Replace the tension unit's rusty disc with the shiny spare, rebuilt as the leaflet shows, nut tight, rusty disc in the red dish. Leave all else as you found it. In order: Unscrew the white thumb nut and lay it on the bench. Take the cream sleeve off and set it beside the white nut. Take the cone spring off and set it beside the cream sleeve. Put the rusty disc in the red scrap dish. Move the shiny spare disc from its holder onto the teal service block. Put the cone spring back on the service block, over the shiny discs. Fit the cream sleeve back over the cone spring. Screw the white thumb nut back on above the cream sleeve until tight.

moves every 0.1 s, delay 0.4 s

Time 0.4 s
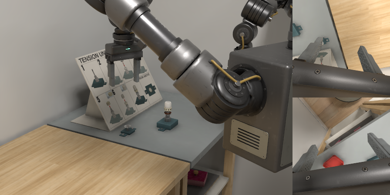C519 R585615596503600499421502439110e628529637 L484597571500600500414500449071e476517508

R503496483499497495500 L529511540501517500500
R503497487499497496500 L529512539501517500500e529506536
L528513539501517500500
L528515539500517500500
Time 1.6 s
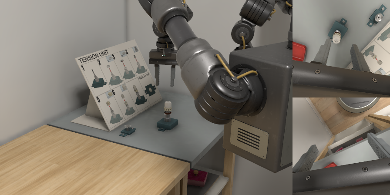C519 R587612585514599498426509433110e618523630 L520615619500600499403500523044e510529555

hold
hold
hold
L500512500500508500492
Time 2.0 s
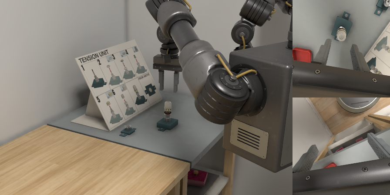C519 R587612585514599498426509433110e618523630 L522620623500600499407500537044e516535560

L500524500500516500500
L499530500500520500500e492520506
L500527500500520500500e491520505
L500522500500520500500e493518505
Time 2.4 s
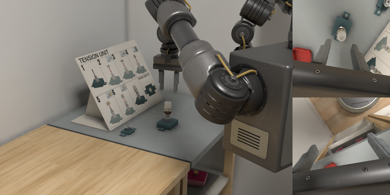C519 R587612585514599498426509433110e618524630 L522620623500600500407500538044e515534560

L500517500500522500500e497512504
L500509500501531500500e497507502
L500503500501543500497e497503500
L500500500500549500500
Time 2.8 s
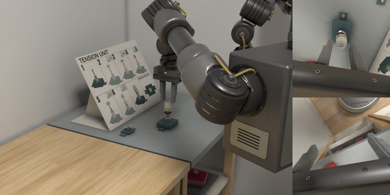C519 R587612585514599498426509433110e618524630 L522632623500600500422500562036e513541562

L500500499500550500500e502499501
L501499499500550500500e500500500
L500500500500551500500e499501500
L500500500500550500500e500500500
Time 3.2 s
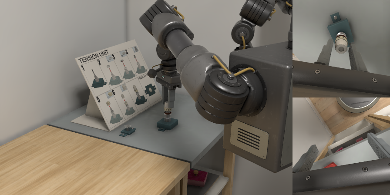C519 R587612585514599498426509433110e618524630 L522635623500600500454500589036e511545563

L500500500500550500500e500500500
L500500500500551500500e500501500
L500500500500551500500e500500500
L500500500500551500500e500499499
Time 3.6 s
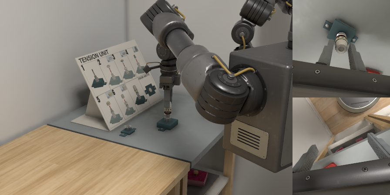C519 R587612585514599498426509433110e618523630 L522635623500600500525500597033e512544563

L500499500501551500500e499500500
L500500499500551500500e498501499
L500500499500550500500
L500500500500550500500e501499500
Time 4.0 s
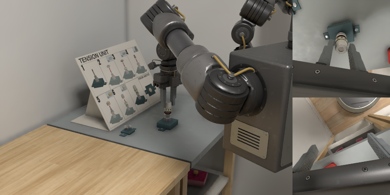C519 R587612585514599498426509433110e618523630 L522636623500600500583500555033e512545563

L501499500500546500500
L500500500500530500500e499501500
hold
L500500500500502500500
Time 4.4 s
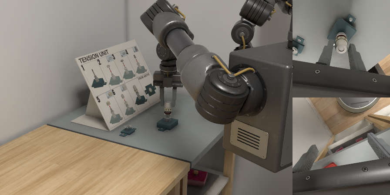C519 R587612585514599498426509433110e618523630 L522636623500600500597500476033e512544563

L500500500500500500467
hold
hold
hold
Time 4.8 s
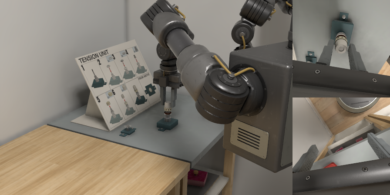C519 R587612585514599498426509433110e618523630 L522635623500600500582500443033e512544563

L500500500500499500500
L500500500500492500500
L500500500500484500500
L500500500500474500500
